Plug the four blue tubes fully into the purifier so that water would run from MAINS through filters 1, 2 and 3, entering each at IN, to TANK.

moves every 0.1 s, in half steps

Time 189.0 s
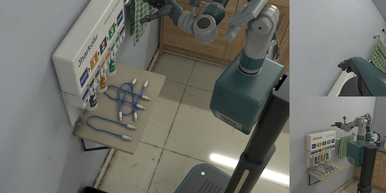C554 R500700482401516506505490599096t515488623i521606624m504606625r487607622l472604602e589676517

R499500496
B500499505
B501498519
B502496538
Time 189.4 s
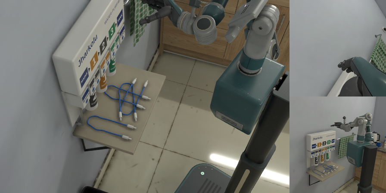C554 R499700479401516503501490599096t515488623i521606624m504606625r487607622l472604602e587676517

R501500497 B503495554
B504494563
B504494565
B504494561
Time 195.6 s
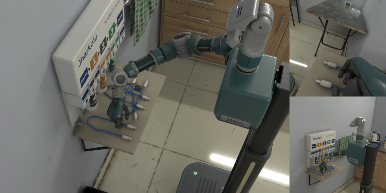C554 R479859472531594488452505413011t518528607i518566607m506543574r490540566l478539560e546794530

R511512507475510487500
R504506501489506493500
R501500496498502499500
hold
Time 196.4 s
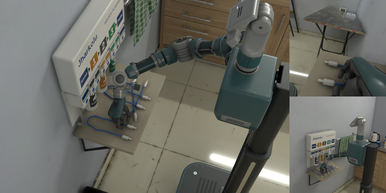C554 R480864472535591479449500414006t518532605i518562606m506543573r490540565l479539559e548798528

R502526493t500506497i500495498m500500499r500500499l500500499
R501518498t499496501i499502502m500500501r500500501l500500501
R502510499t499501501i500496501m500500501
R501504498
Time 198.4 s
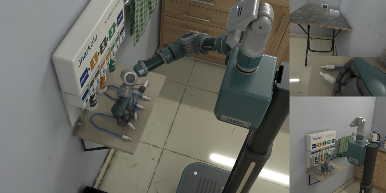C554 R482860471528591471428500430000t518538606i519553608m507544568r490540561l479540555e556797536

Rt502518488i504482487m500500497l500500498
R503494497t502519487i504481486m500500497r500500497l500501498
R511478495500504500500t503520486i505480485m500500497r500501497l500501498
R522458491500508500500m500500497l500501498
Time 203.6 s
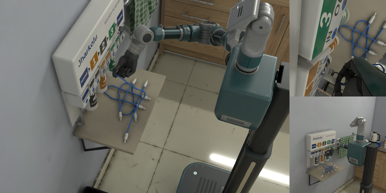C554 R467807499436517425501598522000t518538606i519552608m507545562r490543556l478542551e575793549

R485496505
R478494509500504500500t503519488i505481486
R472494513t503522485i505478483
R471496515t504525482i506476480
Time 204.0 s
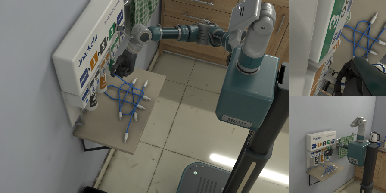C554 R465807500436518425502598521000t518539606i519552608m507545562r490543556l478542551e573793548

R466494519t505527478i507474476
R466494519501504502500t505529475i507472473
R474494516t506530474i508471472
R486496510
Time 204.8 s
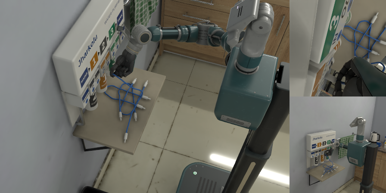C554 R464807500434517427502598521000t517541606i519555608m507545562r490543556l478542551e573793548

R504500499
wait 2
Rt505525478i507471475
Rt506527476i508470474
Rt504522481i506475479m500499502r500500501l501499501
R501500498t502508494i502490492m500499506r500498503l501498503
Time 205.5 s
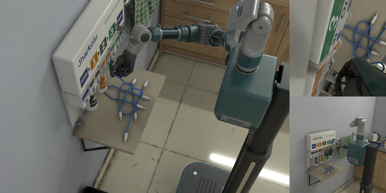C554 R464807500434517427502598522000t517541606i519554608m507545563r490543556l478541551e574793548

R502500499t500492501i499507499m500497508r500497506l501497506
Rt500488501i498512500m499499508r500498505l500499505
R504496507t499486501i497513500m499500506r500499504l500499503
R511494509m500501504l500500502
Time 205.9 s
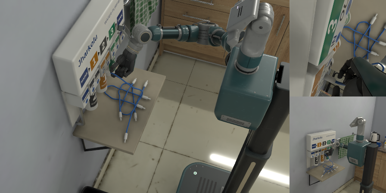C554 R465807501434517427502598522011t517528606i518566608m506543572r490540562l478539557e574793548

R519492509t500497500i500502500r500500502
R527490506t500501500i500499500m500500501r500500502l501500502
R544482499505494503500r500500502
R564472489512488505500r500500502l501500502
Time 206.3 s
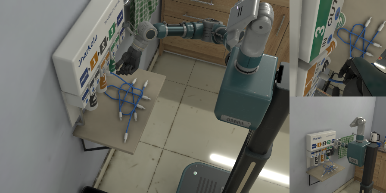C554 R472804502436518425500597524012t517528606i518566608m506543574r490540565l479539559e579792551

R580466469521478508500l500500501
R587468448530470510500r500500501e537466526
R584482426538460514500
R579496411545452516500
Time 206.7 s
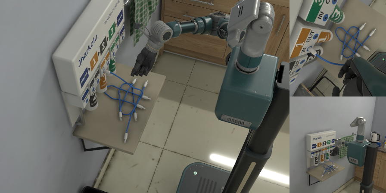C554 R490800491452532418484589544012t517528606i518566608m506543574r490540566l478539560e586786555

R571510405549448516500
R564518407550448518500
R545534421550448518500
R523552439550448518500
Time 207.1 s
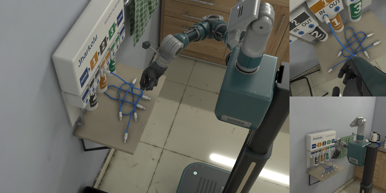C554 R502806474477557421455565561012t517528606i518566608m506543574r490540566l478539560e580788553

R508564450551448518500
R502568453551448518500
R500568452550448518500
R500568452550448520500e453514470
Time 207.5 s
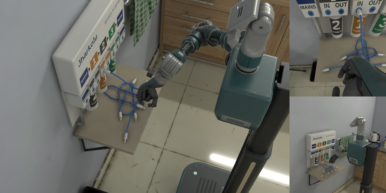C554 R503819466493578438429539558012t517528606i518566608m506543574r490540566l478539560e570792547

R500568452550448520500e453512468
R499568454550450518500e454514466
R484570467540460515500e463514467
R463568482528472510500e469510474
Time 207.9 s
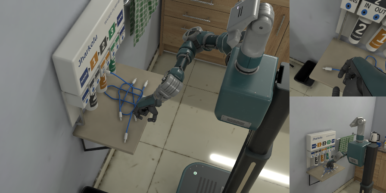C554 R501837458499595469407511536012t517528606i518566608m506543574r490540566l478539560e560795540

R448566493519480507500e475506478
R439566498516484505500e477506478
R437566500514486506500e476506476
R437564500514486506500e475506474
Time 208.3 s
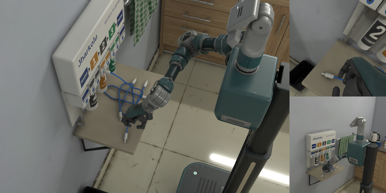C554 R488851459499598480403504525012t517528606i518566608m506543574r490540566l478539560e555797535

R446556502512488505500e478506477
R458542500508492506500e484504482
R477524501506496505500e491504490
R491508499
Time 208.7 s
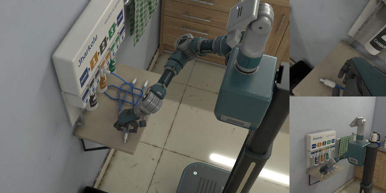C554 R480858459497599486402500520012t517528606i518566608m506543574r490540566l478539560e551798531

R499500498500500500500
hold
hold
R501516504498498501500t500501500i500499500
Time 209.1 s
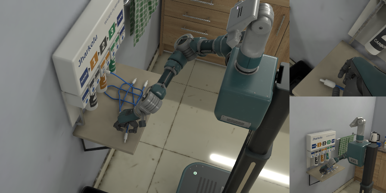C554 R480858459497599486402500520012t517528606i518566608m506543574r490540566l478539560e551798531

R503530510496496501500t500502499i500498499
R504534511t501511496i502490496m500500498r500500498l501500498
R502526508t500504500i500496500m500500501r500500501l501500500
R502516501t500502501i500497501m500500501r500500501
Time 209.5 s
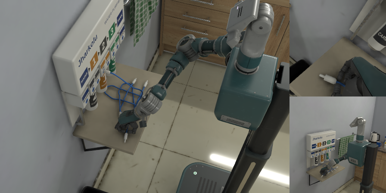C554 R480865462497599484402500518002t518535605i518560606m506543573r490540565l479539559e554800532

R502508499t500499502i500498502l500500501
Rt500500501i500496501
Rt500502500
Rt500504500i501495500
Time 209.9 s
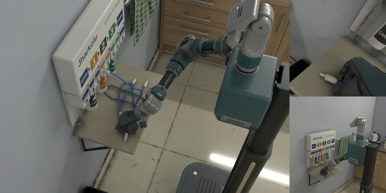C554 R480865462497599484402500518000t518535606i518557608m506543574r490540566l479539560e554800531

Ri501495500
Rt500503500i501495500
R501498498t500503500i500499500
R501494496t500504499
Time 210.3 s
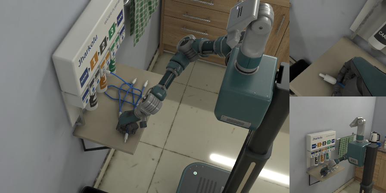C554 R481865462497599484402500518000t518536608i519555609m506543574r490540566l479539560e554800531

R500488494t500505499
R500478492t500506499
R499470490t501509494i502490494m500500499r500500499l500500499
R499470490t502517488i503482487m500500497r500500497l501500497
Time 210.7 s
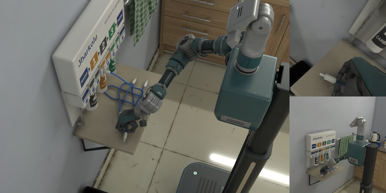C554 R480861461497599484402500518000t518539607i520555609m506543574r490540566l479539559e553799532

R500476492i503482488e488486502
R500486494m500500497r500500497
Rm500500497r500500497l501500497
Rm500500497
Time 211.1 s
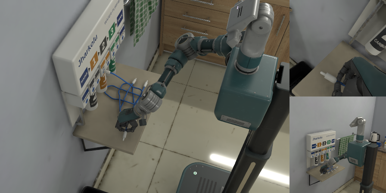C554 R480858460497599484402500518000t518539606i519555608m506543570r490540562l479539556e552797532

Rm500500497r500500497
R501496498500502500500m500500497r500500497l500500498
R505480494491510499500m500500497l500500498
R508458491480522496500m500500497r500501497l500501498
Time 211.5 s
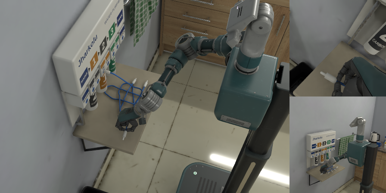C554 R480856459497598480403501522000t518539606i519555608m506543566r490540559l479539553e552797532

R511434488466538492500m500500497
R514416483457550488500l500501499
R517408480452554486500m500501498r500501499l500501499e514508504
R517406480450554486500t503519487i504481487e511508501
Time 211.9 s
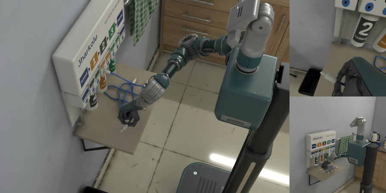C554 R483840456493589456414518548000t518539606i519555608m506544564r490541557l479540552e555799533

R517408480450554486500t503521484i505478484r499501499l500501499e511512495
R519408480450556488500t504524481i506476481m500501499r499501499e509518487
R520408477450556488500t505527478i507474478
R514414479450554486500t505529475i507473475r500502499l500501500
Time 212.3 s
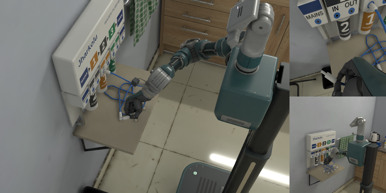C554 R486820451477570432440545566000t518540606i519554608m506545562r490542556l478541551e557803531

R494430487447550485500t506529474i508472474
R470448497445546483500
R444468507442542482500t505527476i507473476
R428480512440540483500e504522474
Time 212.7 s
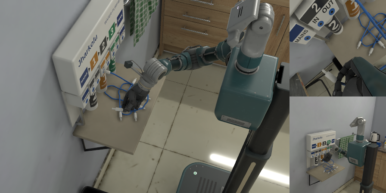C554 R480808450459544420469576557000t518541605i519554607m506545562r490543556l478542551e558809524

R423488515441536485500t506528475i508472475
R426490516447534485500
R432500517461526489500
R440508514477516494500
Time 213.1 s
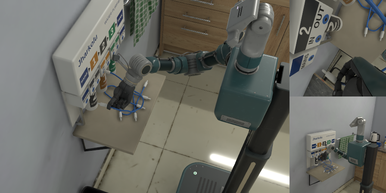C554 R462806454442517420490595528000t517541606i519554607m506545562r490543556l478542551e557812518

R452512515489510497500
R467508510t505526478i507474478
R485504505t504522482i505476482m500501498r500501498l500501498
R496500499t504519486i505479486
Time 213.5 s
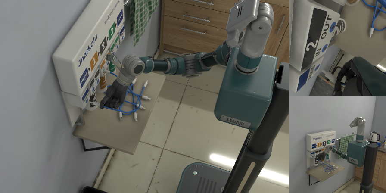C554 R456807457440515422492596525000t518541606i519554607m506546561r490544555l478543550e555812516

R501500498500502500500t503515490i504483490
Rt502515490i503484490l500499500
Rm500499501r500500501l500499501
Rm500499502
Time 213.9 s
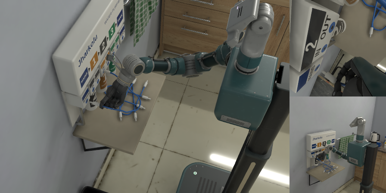C554 R456807457439515422492596525000t518540606i519554608m506546561r490544554l477542550e555812515

Rl501500501
R498500499501500504500
R494502500503500510500
R492502500504500511500
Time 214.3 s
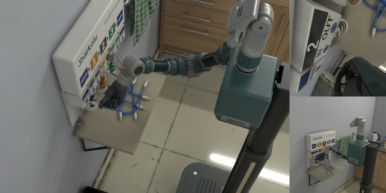C554 R455808457439514422488596526000t518540606i519554608m506545562r490544555l478542550e555812515

R490502503
R490500503
R490498501
R492498500
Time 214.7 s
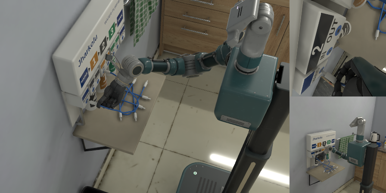C554 R452808458438513422486595527000t518540606i519554608m506545562r490544555l478542550e555812515

R492498500
R489498504
R483496507t503519487i504481487
R475496514500502500500t504522484i505479484
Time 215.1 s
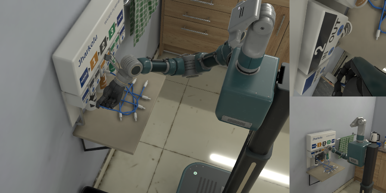C554 R452807457439513422487596526000t517540606i519554608m506545562r490544555l478542550e554812515

R468494520t504524481i505476481e481482508
R462494526t505527478i507474478
R453494531t506529475i507473475
R451496532t506530474i507472474
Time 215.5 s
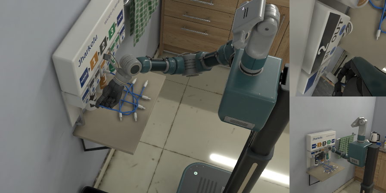C554 R451806457440513421487596526000t517540606i519554607m506545562r490544555l478542550e552810515

R452496534
R459502529
R489508503499500498500 B500500500
hold
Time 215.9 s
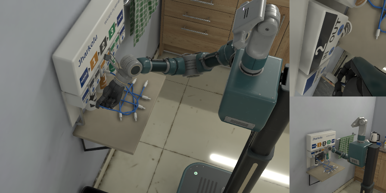C554 R451808457439513422488596526000t517541606i519554607m506545562r490544555l478542550e553811515

hold
hold
hold
R488496508
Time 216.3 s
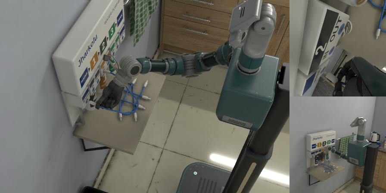C554 R451808457439513422488596526000t517542605i519555607m506545562r490544555l478542550e553811515

hold
R491498505
hold
R495498504
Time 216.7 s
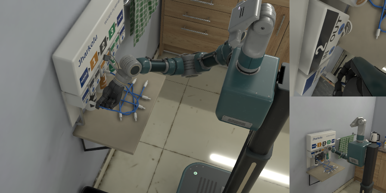C554 R451808457439513422488596526000t517542605i519555607m506545562r490544555l478542550e553811515

R497498503
R499500502
R498500501
R500500500
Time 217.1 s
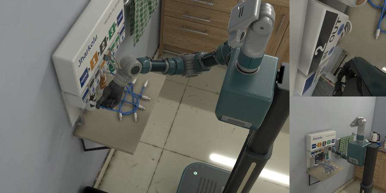C554 R452808457439513422488596526000t517542605i519555607m506545562r490544555l478542550e554811515

R501498498
R504500499
R505500496
R509500495
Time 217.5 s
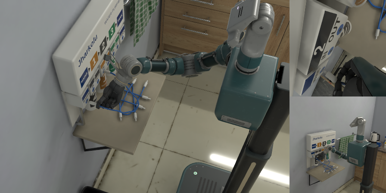C554 R452808457439513422488596526000t517542605i519555607m506545562r490544555l478542550e554811515

R512500492t505525478i506473478
R513502494t504522482i505476482m500501498r499500499l500500499
R509500495t504519486i505479486r499501498l500501499
Rt503515490i504482490
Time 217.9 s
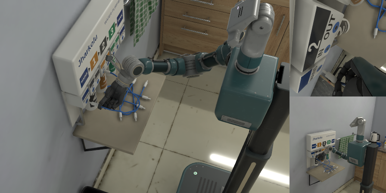C554 R454808456440513421488596526000t517541606i519554607m506546561r490544554l478543549e555812515

Rt502514490i503484490r500500499
Rm500499501r500500501l500499501
Rm500499502
Ri503484490r500500501l501499501
hold
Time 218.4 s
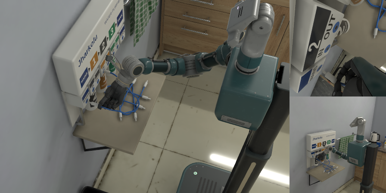C554 R454808456440513421488596526000t518540606i519554608m506545562r490544555l478542550e555812515

R501500498501500502500
R498500501504500505500
R497500505504500507500
R497498503
